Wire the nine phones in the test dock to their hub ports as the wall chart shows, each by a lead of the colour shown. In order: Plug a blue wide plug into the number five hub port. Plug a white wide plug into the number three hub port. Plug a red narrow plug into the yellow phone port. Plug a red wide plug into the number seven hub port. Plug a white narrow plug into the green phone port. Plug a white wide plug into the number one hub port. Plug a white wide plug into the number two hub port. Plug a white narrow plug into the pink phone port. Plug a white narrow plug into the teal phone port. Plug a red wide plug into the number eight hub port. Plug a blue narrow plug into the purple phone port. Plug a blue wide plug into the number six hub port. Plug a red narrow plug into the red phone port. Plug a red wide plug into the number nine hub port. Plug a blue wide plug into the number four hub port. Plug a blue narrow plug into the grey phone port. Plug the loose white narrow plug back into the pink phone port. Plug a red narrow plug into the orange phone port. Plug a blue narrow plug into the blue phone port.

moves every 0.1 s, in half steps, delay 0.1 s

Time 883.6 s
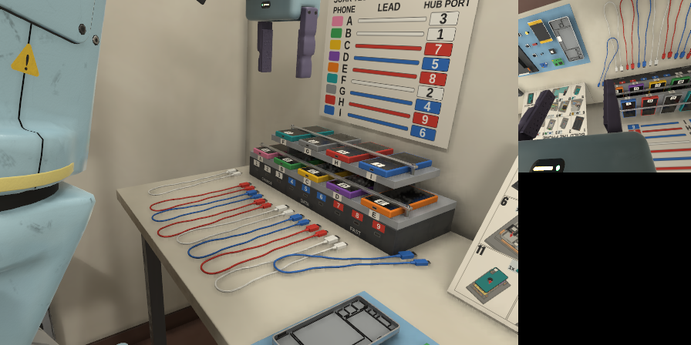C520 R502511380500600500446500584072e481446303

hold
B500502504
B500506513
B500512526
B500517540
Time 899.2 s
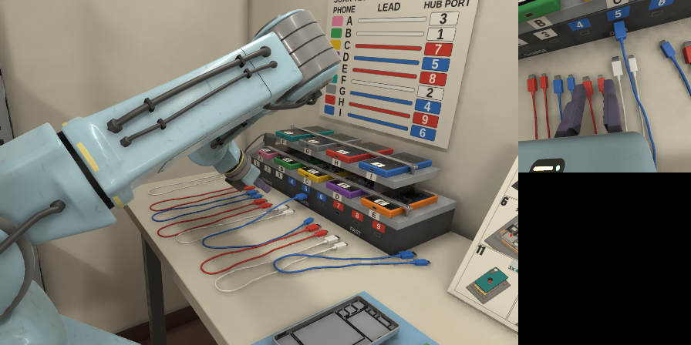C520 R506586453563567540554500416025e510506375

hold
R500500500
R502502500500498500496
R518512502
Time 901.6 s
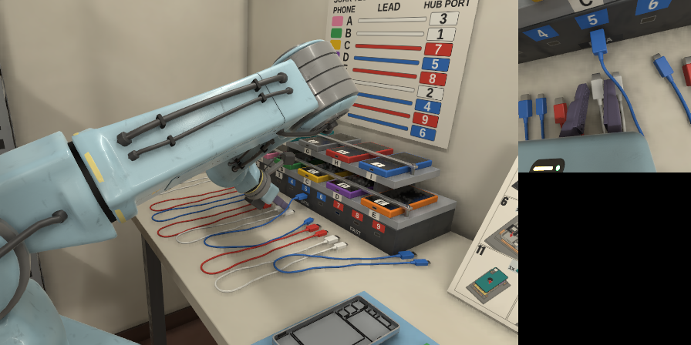C520 R518596451563566541555499416021e517515372

R498500502
R498506502
R498514500
R500516500
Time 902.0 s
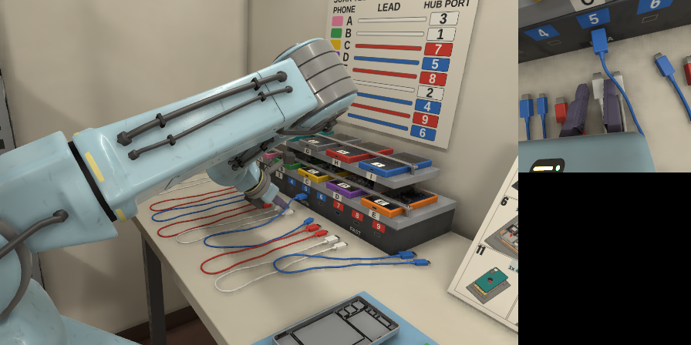C520 R517596452563567541555500416021e516515372

hold
hold
hold
R500502500500500500488
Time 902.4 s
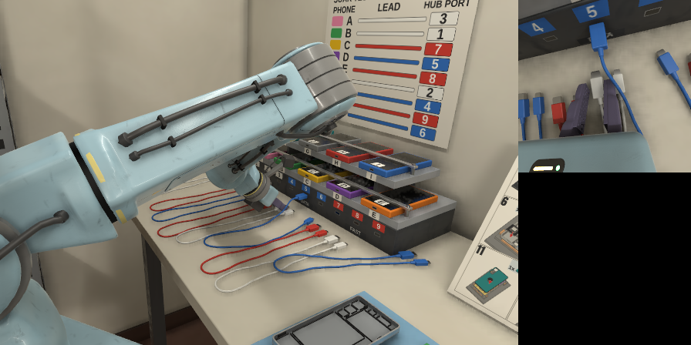C520 R517597452562567540555500416021e516516372

hold
hold
hold
hold
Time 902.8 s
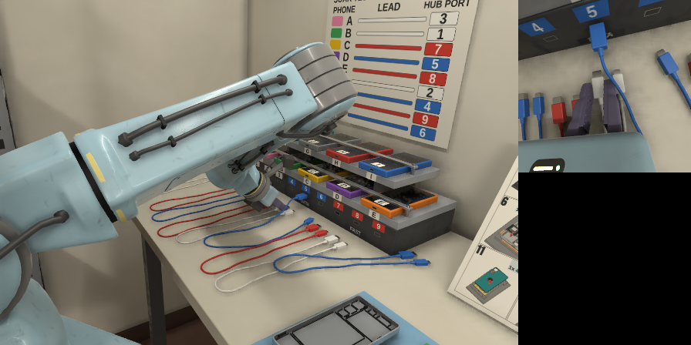C520 R517597452562567541555500416015e516516372

hold
R500500500
R493488493e501490494
R482472486e497476492
R466454478e489456491
R456442477e483442490
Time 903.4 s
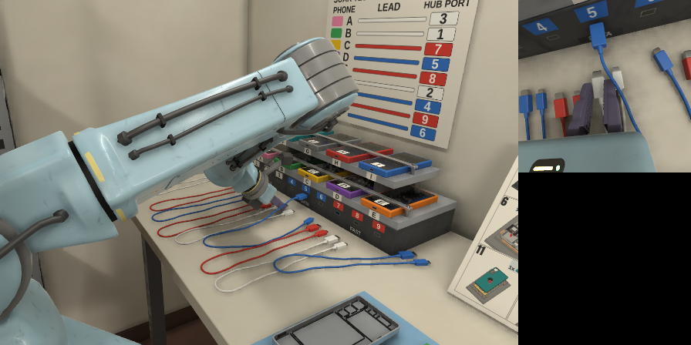C520 R515595450562567540555500416015e516513371

R461424485e477432489
R473416505e473434491
R484438536e473464511
R489468561e474500533
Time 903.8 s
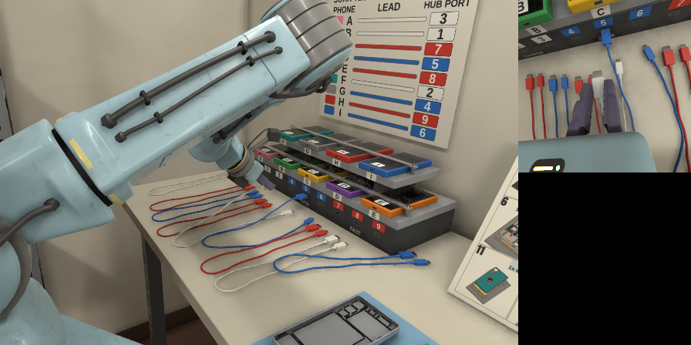C520 R508579447562567541555500416015e512500369

R495510574e480536550
R499540574500500500500e485560555
R501556573e485568555
R502554569500500500500e484568550
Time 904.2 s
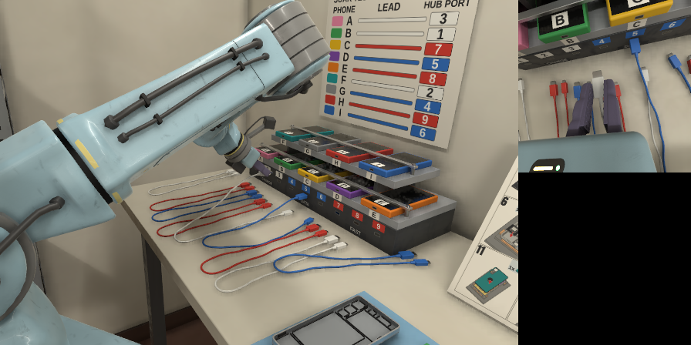C520 R506579462562567540554499416015e507506378

R507544557
R517536542
R523524529
R524516521
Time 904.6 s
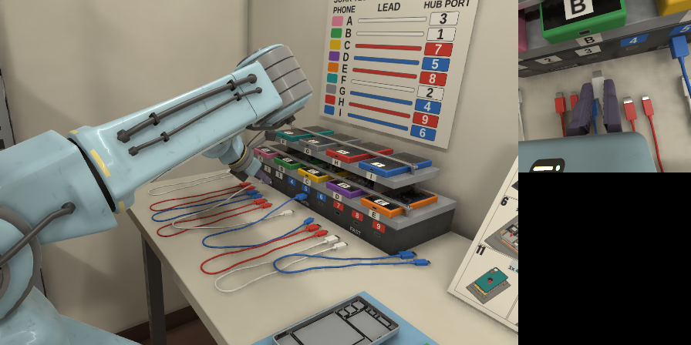C520 R508589475562567539554499416015e504518387

R515506510
R504502502
hold
hold
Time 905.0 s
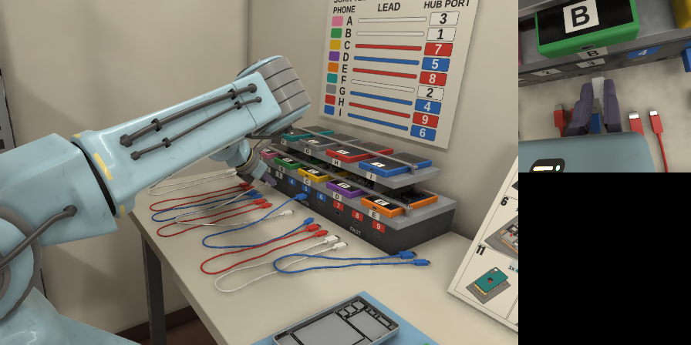C520 R511591477562567540554499416015e504521388

hold
R502500502
R502498504
R505498507
R507500507
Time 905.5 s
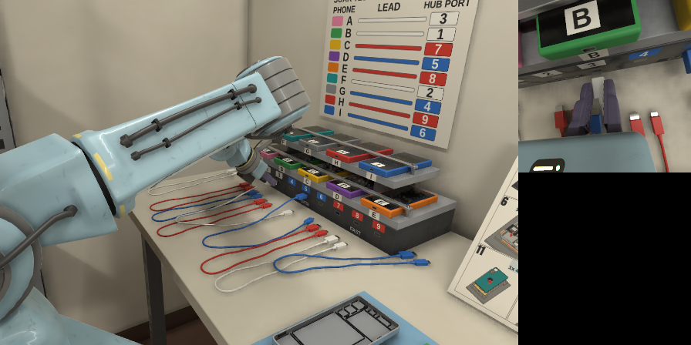C520 R512591478562567540554499416015e504521388

R509502505
R511500505
R513500508
R515500508
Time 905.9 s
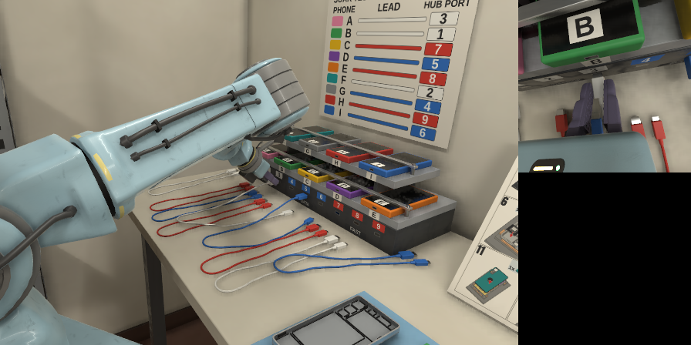C520 R513591479562568540554499416015e504522389

R517500510
R519500512
R517500510e504514500
R502500500e500498500
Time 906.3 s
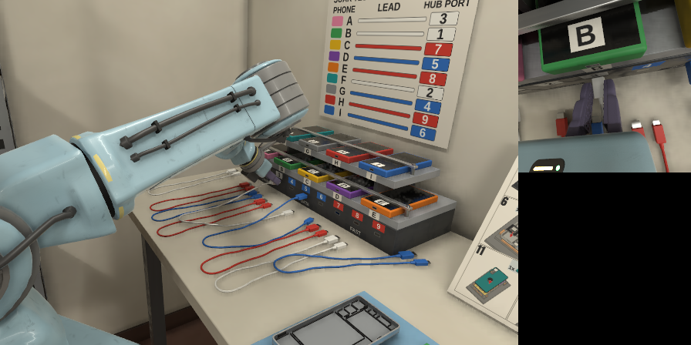C520 R514591480562568539554499416015e504522389

R502500500502500498500
hold
R502500500
hold
hold
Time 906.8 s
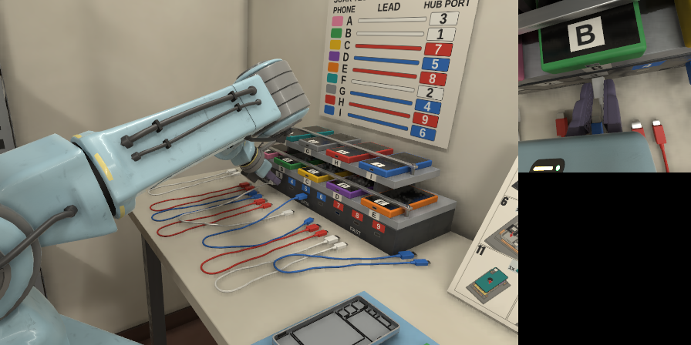C520 R514591480562568540555500416015e504522389

R502500500500502500514
R502500500500502500509
hold
hold
R493492495
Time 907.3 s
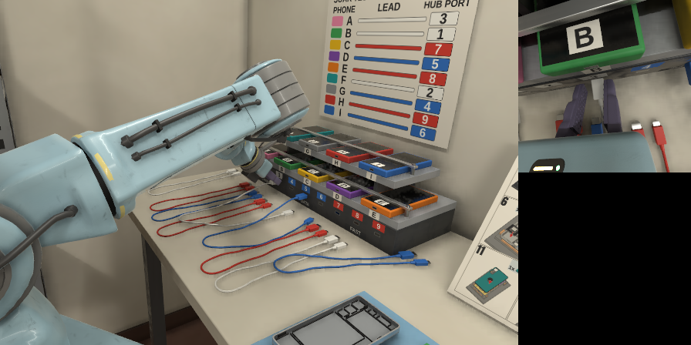C520 R514591480562568539554500416024e504522389

R483480488
R468470482
R450472482500498500500
R431482490500496500500e479474510
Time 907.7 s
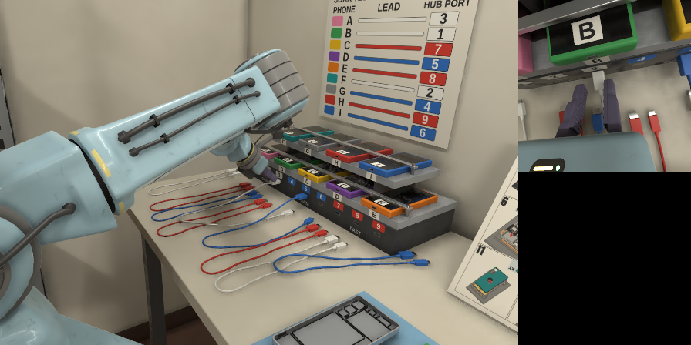C520 R511587477562568540554500416024e503517388

R413496500500496500500e467488522
R417506506e462496528
R437506507500498500500e469498524
R463502504e482500514
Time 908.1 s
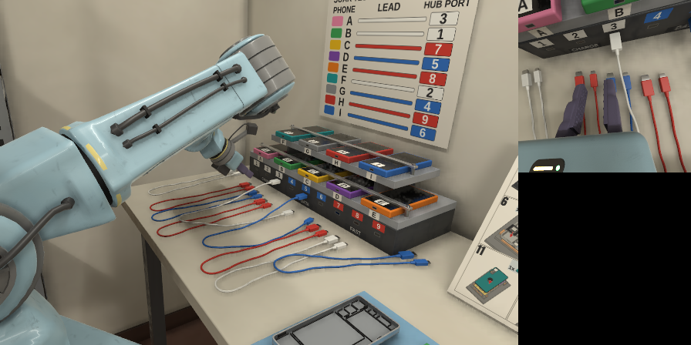C520 R494586477561567541556500417024e497514392

R486502500
hold
hold
R509510507500502500491
